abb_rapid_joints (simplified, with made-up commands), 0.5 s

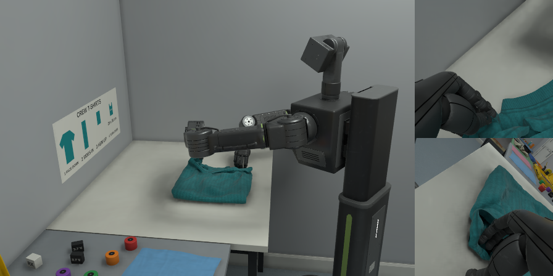R joints 67 29 -82 87 105 -68 -68, 457 -22 17, 0 1 -100, -46 89 0, 36, tips 12 15 105, 18 64 105, 3 64 105, -10 64 102, -23 65 92. L joints 80 40 -91 86 82 -43 1, 604 115 67, 2 -2 -100, -69 72 -3, 0, tips 10 -40 103, 19 -43 106, 2 -41 107, -11 -38 102, -23 -40 92. Torso joints 653. Base. Camera -613 1293 775, 66 -67 -34, -72 -70 -3
T_ROB_R: MoveAbsJ [67.4,29.1,-82.5,87.4,104.5,-68.2,-67.9], v10, fine, tool0;
T_ROB_R: g_MoveTo 36.2;
T_ROB_R: Set_thumb [12.1,15.2,104.6];
T_ROB_R: Set_index [17.8,63.7,105.1];
T_ROB_R: Set_middle [3.1,64.3,104.8];
T_ROB_R: Set_ring [-10.4,64.0,102.1];
T_ROB_R: Set_little [-23.4,65.3,91.9];
T_ROB_L: MoveAbsJ [79.8,40.0,-91.0,86.0,81.9,-43.2,0.8], v10, fine, tool0;
T_ROB_L: g_MoveTo 0.0;
T_ROB_L: Set_thumb [10.3,-40.4,102.7];
T_ROB_L: Set_index [19.1,-42.9,105.8];
T_ROB_L: Set_middle [2.2,-41.3,106.9];
T_ROB_L: Set_ring [-10.7,-38.4,102.1];
T_ROB_L: Set_little [-23.5,-40.2,91.7];
Set_torso [652.8];
Set_base [0.0,0.0,0.0];

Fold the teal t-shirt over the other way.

T_ROB_R: MoveAbsJ [67.0,28.8,-82.6,87.0,104.3,-68.0,-68.3], v10, fine, tool0;
T_ROB_R: g_MoveTo 35.9;
T_ROB_R: Set_thumb [12.3,15.2,104.2];
T_ROB_R: Set_index [18.4,63.5,105.1];
T_ROB_R: Set_middle [3.1,63.3,105.8];
T_ROB_R: Set_ring [-10.9,64.2,101.7];
T_ROB_R: Set_little [-23.4,65.4,91.9];
T_ROB_L: MoveAbsJ [79.8,40.0,-91.0,85.9,81.9,-43.2,0.7], v10, fine, tool0;
T_ROB_L: g_MoveTo 0.6;
T_ROB_L: Set_thumb [17.5,-67.5,85.6];
T_ROB_L: Set_index [15.3,-22.1,94.8];
T_ROB_L: Set_middle [4.7,-28.4,99.7];
T_ROB_L: Set_ring [-10.6,-39.0,102.1];
T_ROB_L: Set_little [-23.3,-40.4,91.7];
